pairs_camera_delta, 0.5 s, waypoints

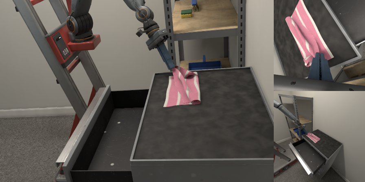R 158 -115 1476, 44 89 -8, -42 29 86, 2. Camera 1570, -14 -89 -43

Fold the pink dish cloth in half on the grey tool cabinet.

position x=+29 y=-49 z=-34 grip=+1
